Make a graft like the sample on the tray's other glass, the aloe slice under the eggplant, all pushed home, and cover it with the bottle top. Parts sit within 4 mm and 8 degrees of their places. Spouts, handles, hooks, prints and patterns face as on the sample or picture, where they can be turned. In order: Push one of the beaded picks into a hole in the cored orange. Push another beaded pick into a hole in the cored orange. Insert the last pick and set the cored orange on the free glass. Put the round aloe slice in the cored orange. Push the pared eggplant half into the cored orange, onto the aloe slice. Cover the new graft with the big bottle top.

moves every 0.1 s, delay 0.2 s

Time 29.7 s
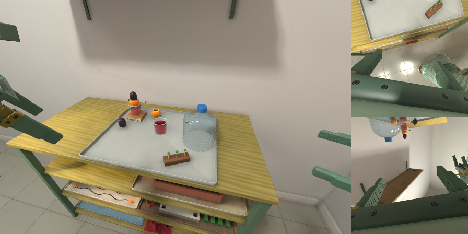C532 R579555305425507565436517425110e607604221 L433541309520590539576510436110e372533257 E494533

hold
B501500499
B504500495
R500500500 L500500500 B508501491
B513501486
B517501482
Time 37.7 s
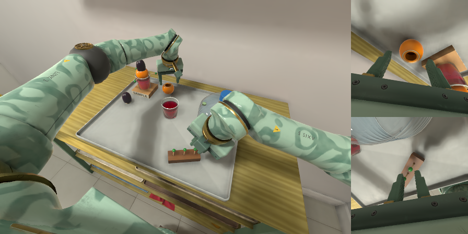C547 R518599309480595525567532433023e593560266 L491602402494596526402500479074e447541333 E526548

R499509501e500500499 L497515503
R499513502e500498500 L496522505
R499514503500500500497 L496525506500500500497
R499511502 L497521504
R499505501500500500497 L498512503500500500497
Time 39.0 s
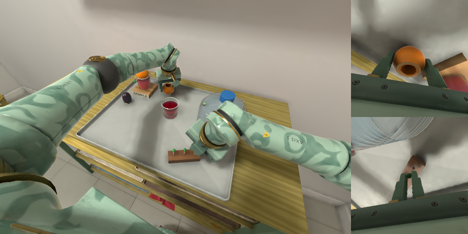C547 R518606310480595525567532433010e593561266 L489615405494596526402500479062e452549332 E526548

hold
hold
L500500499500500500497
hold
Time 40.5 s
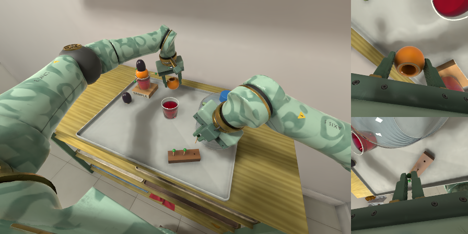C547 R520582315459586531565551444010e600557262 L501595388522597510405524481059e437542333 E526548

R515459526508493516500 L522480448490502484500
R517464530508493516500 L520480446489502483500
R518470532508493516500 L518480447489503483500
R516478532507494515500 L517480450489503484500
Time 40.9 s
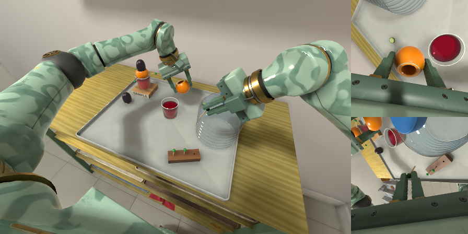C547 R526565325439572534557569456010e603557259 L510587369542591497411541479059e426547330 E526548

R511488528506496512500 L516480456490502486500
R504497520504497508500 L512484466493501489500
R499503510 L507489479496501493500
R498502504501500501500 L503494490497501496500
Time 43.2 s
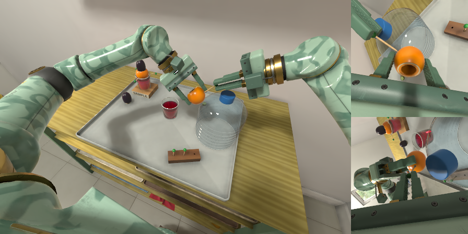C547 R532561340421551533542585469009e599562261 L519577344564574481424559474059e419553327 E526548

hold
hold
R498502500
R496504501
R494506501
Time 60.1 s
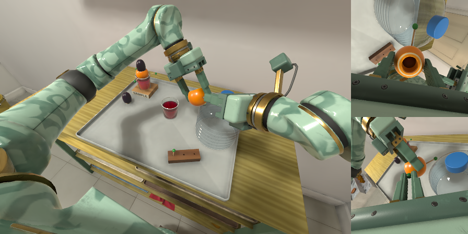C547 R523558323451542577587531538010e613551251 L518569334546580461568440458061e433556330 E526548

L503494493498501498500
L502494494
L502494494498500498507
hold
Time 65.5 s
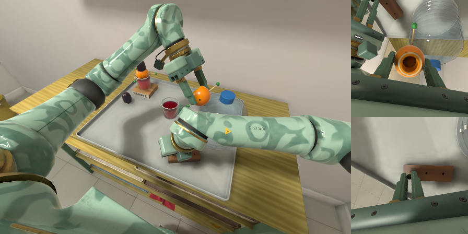C547 R500606309481594527595511528009e579548276 L519568333547578460565500576059e438562329 E526548

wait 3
R500495500 L497500500499500501500
R500490500 L495500502497501503500
R500480500502500499500 L491499504495502506500
R500471502506500499500 L487499505493503510500
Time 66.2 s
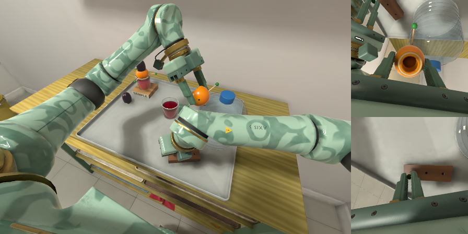C547 R500604309481594527595511528009e579546276 L518568333545578458565503576059e437561329 E526548

R498462505510500498500e499476502 L484499506491504511500
R497455508513500497500e496470502 L483499508490504512500
R497452509515501496500e494464501 L482499508490504513500
R498451510516501495500e490462500 L482499508491504512500
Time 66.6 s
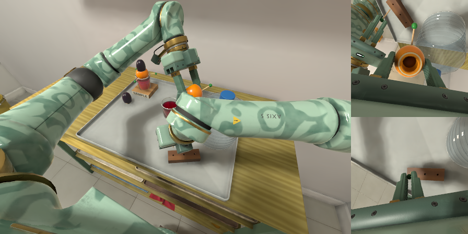C547 R499588311484590540596504529009e578535277 L511568336530578445567524570059e438553332 E526548

R497450511517501495500 L484498507491503511500
R497450512517500496500 L486498506492503511500
R497449514517500496500 L489498505494502508500
R498452516517501496500e489458489 L494498503497501505500
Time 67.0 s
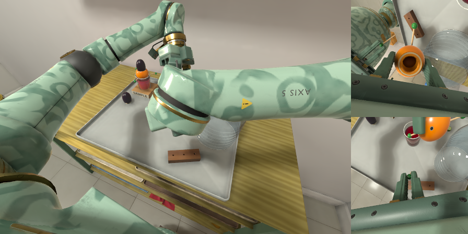C547 R498563317491576564596489527009e574518275 L503567340512572432564547561059e441542333 E526548

R499463518515501497500 L497499501
R500475518512500497500e494480493
R501488515508500498500e495489496
R501497510504500499500e498493497
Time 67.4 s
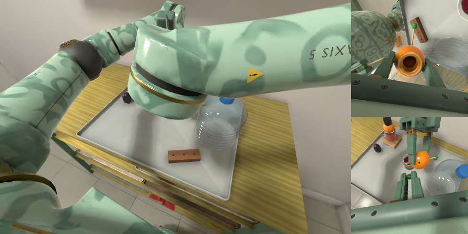C547 R498549324495563578595479523009e571504272 L502567341510571430563550559059e442540334 E526548

R501500505e499497499 Le499496500
hold
hold
R500501499
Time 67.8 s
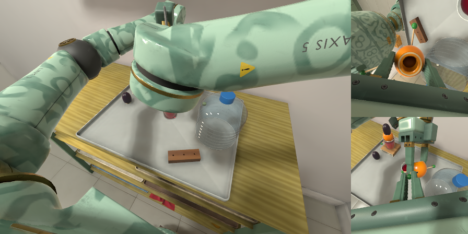C547 R498548327496560580595478522009e570502271 L502567341510571430563550559059e442539333 E526548

hold
hold
R505501499
R509503501498501499500
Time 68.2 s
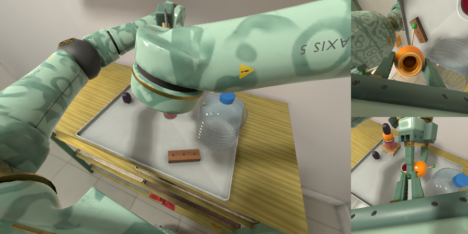C547 R498549327495560580595478522009e570503271 L502567341510571430563550559059e442539334 E526548

R509505503
R506506504
R503506504
R502505503
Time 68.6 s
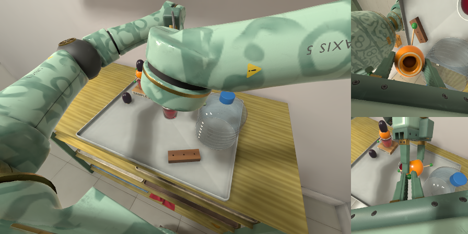C547 R502551329497562579595477522009e572504271 L502567340510571430563550559059e442539333 E526548

hold
R500500500
R500499500499500500500
hold
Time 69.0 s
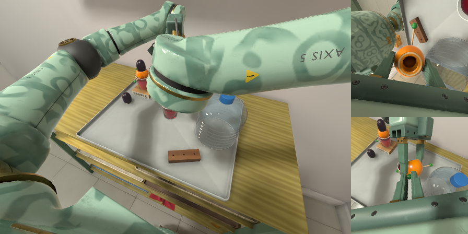C547 R502552330497562579595477522009e572505271 L502567341510571430563550559059e442539333 E526548

hold
R500502501
R500505503
R501506504
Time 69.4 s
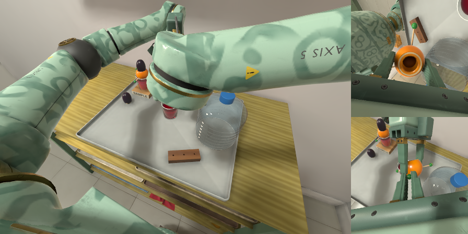C547 R502553330497562578595478522009e572505272 L502567341510571430563550560059e442539334 E526548

R501507505
R501509507 L500498499499500500500
R502511508
R503511509 L500495496
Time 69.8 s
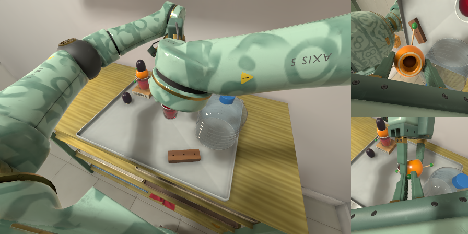C547 R502555332496562578595478522009e572507272 L502568341510572431563549560060e442539334 E526548

R504511508 L500494495497501499507
R505510507 L500493494497502499507
R505508507 L500493493
L499493493497501499507
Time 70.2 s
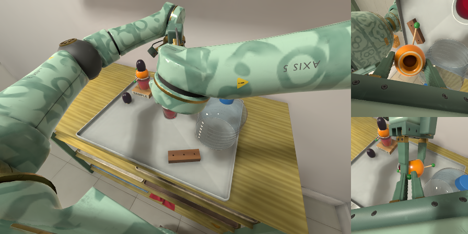C547 R502557333495562578595478523009e572508273 L502569342510573432563549561061e443539334 E526548

hold
L499493494497501499507
hold
hold
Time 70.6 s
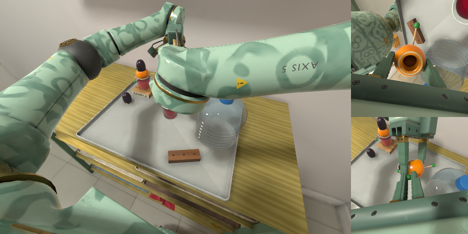C547 R502557333495562578595478523009e572508273 L502569342510572432562549561061e442539333 E526548

R505503502 L500493493497502500507
R504499499
R503496497
R502495496
R501496498
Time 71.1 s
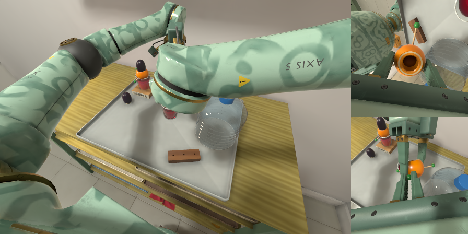C547 R502555332496562578595478523009e572507272 L503567341510571430563550559061e443539334 E526548

R501497499
L498500500
L498500500501500500507
hold
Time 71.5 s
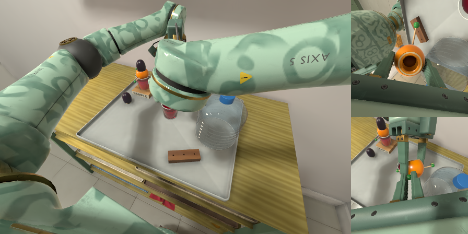C547 R502555331496563578595478523009e572506272 L502567340510570430563550559060e443538334 E526548

hold
R502499499501501500515 L499501500
hold
hold
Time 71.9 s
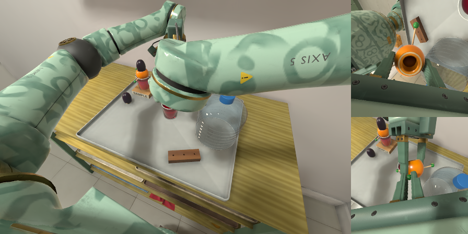C547 R502555331496562578595478522024e573506272 L502567341510571430563550559059e442539334 E526548

R500499499500500499500
R499498499 L500499499
R499496497
R499492493
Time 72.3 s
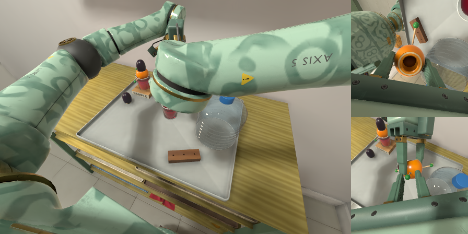C547 R502554331497562578595478522024e572506272 L502567341509571430563550559059e442539334 E526548

R500486487
R501482482e503488493
R502480480e506488492 L499501501502501500500
R504481480 L498503504505502500500
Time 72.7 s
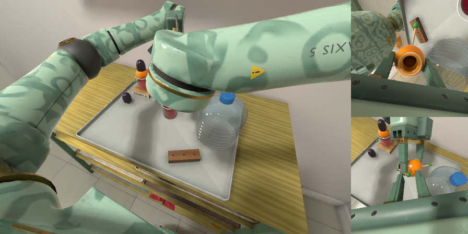C547 R502548325496562578595477522024e573502270 L502567341509571430563550559059e442538334 E526548

R504487484 L496507508510504501500e498490500
R503492489 L493510511514506502500
R501496495 L492511514516506503500
L492512516517507503500
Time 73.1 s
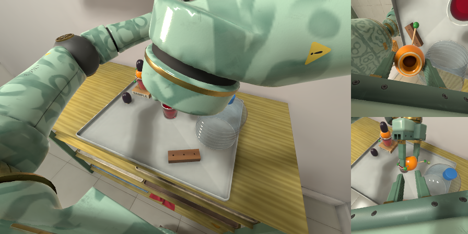C547 R504543319496562579595477522024e576497267 L500570344505580440566543562059e441535334 E526548

L492511516517507502500
L492511516517507502500
L492511516518507503500
L493511516518507503500
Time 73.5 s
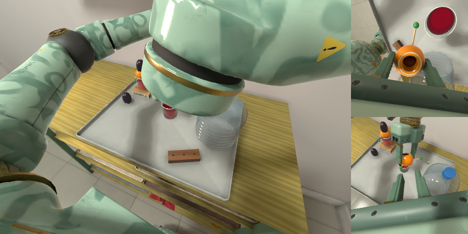C547 R504543319497562578595477522024e576497266 L496577352495594466572527564059e439534333 E526548

R500499499 L494511515518507502500
L496512514517507502500
L498513513517507503500
L500514512518507503500
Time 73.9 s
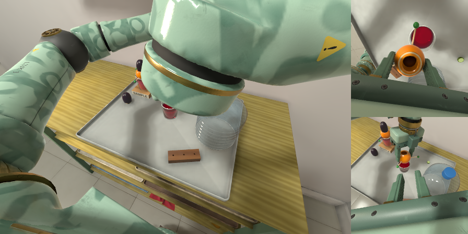C547 R504543319496562578595478522024e576497266 L494582358489599490577515562059e436534333 E526548

L501514509517507502500
L501514506514506502500
L501512504509504501500
L501507502505502500500
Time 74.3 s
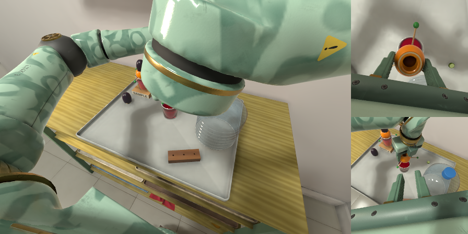C547 R504543319497562578595477522024e576497266 L494589363485597517583503555059e434537333 E526548

L500503500
hold
hold
hold
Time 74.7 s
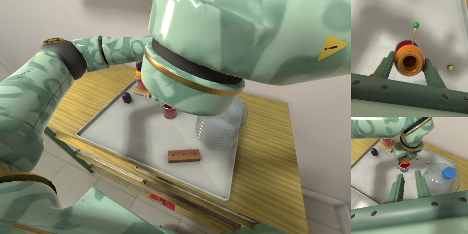C547 R504543319497562578595477522024e576497266 L494591363486597520584501554059e433538333 E526548

L498504500500499500500
L497510500499497500500
L497516500499497499500
L498519500499498499500
L498515500
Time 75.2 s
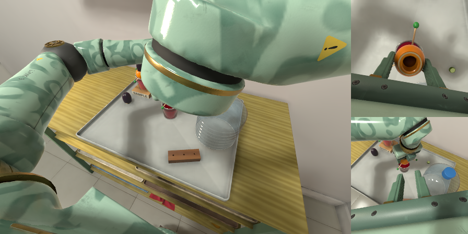C547 R504543319497562578595478522024e576497266 L493596363486597519582501557059e433541332 E526548

L499508499
L500503499
hold
hold
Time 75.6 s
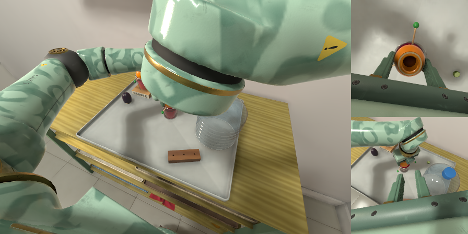C547 R504543319497562578595477522024e576497266 L493600363486597518582501558059e432544332 E526548

L500500499500500500515
hold
hold
hold
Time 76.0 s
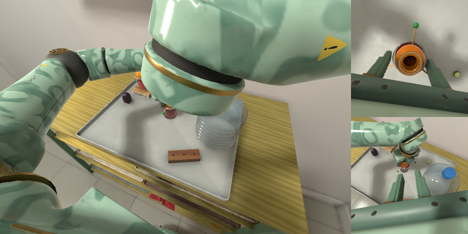C547 R504543319497562578595477522024e576497266 L493600363486597518582501558074e432544332 E526548

L500498500
L500494499
L501489498500500500497
L502480498500501500500
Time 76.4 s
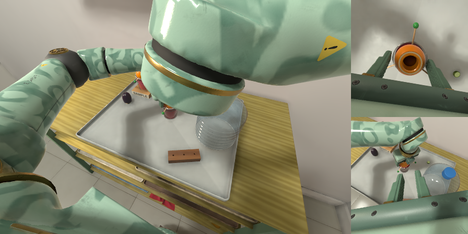C547 R504543319497562578595477522024e576497266 L493598363486597518582501558074e432543332 E526548

L506473499500504500497
L515471503500508500500
R500500499 L526474508500513500497
L536487514500517500500
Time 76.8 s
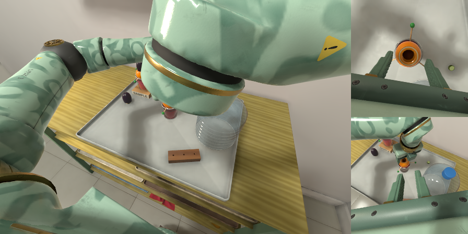C547 R504543319497562578595477522024e576497266 L497588364487597519585501552068e435537333 E526548

L543501517500518500497
L545514518500519500500
L544523517500519499497
L541529515500519499500
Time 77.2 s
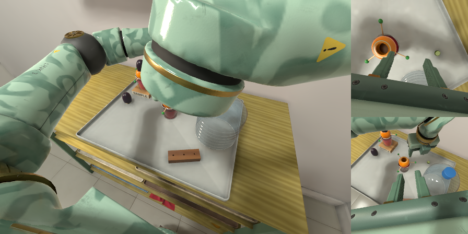C547 R504543319497562578595477522024e575497266 L517589372493598521597501524059e451536333 E526548

L538534513500519499497
L533536511501518499500
L527536510501516499497
L519529507500512499500
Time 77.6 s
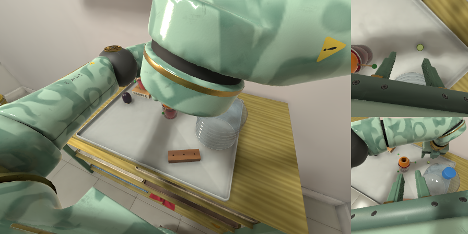C547 R504543319497562578595477522024e575497266 L532604377500598521600501496053e469544330 E526548

L510519504501507499497
L503510502501503499500
L500503500500501500497
L500500500
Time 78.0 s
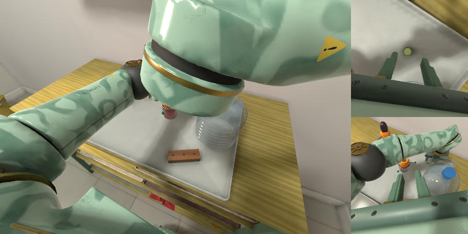C547 R504543319497562578595477522024e575497266 L536611379503598521599500487050e476549326 E526548

L500500500501500500497
hold
L499500500500500500497
hold
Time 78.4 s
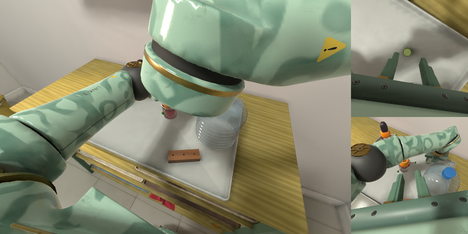C547 R504543319497562578595478522024e576497266 L536611379503598522599500487044e476549326 E526548

L500499499500500500497
hold
L500500500500500500497
L499504501
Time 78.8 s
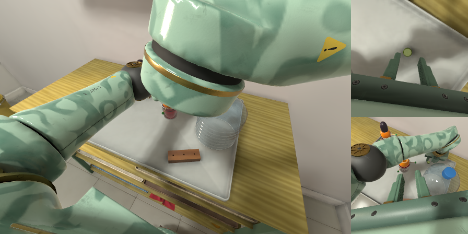C547 R504543319497562578595478522024e576497266 L536611379503598522599500487038e476549326 E526548

L499509502
L498514503
L498516504500500500497
L498512503
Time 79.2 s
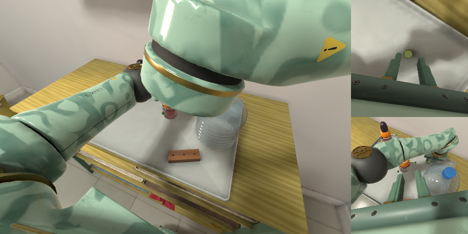C547 R504543319497562578595478522024e576497266 L535616381503598521599500487032e478551325 E526548

L500506502501500500497
L500502500
L500500499500500500497
hold
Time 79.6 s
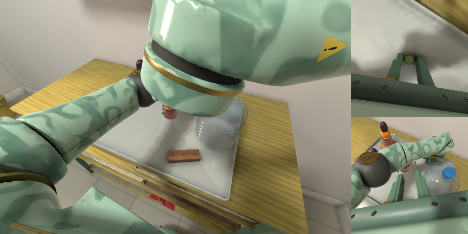C547 R504543319497562578595477522024e576497266 L535619381502598522599500487026e479553324 E526548

L500500499500500499497
hold
L500499500500500500497
hold
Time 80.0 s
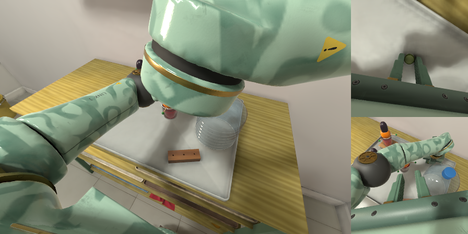C547 R504543319497562578595477522024e576497266 L535619381503598522599500487023e478553324 E526548

L500499500500500500497
hold
hold
hold
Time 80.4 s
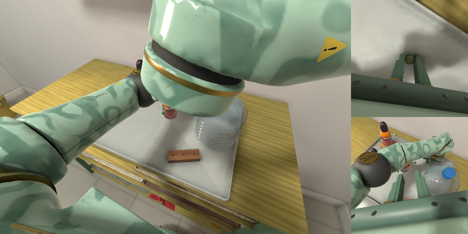C547 R504543319497562578595477522024e576497266 L535619382503598521599500487020e479553324 E526548

R507502499 L498494499
R515505498 L495487500500501500500
R528509497 L487477501500503500500
R540513495 L479469500500505500500
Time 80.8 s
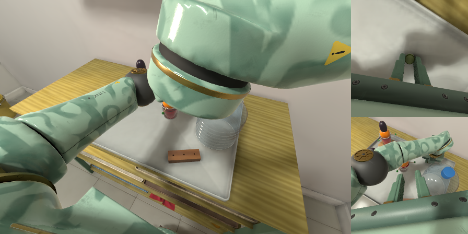C547 R508544318496562579595477522024e579498266 L534615381503598521599500486020e476552326 E526548

R548516495e546516484 L470465497500506500500e454485516
R550517495e547520480 L464464493499507500500e450485513
R548517495 L461465489499507501500
R544516495 L459467483499507501500
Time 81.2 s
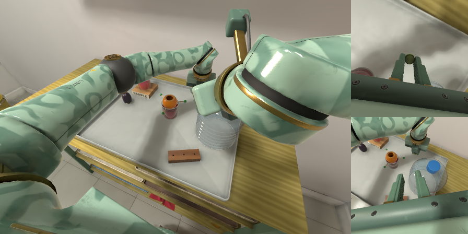C547 R530552316496562579595478522024e598504259 L520600380506597522597500476020e457545332 E526548

R532511496 L459472477499508500500
R519506497 L459476474499508500500
R508503498 L462482474499506500500
L468488475499505500500
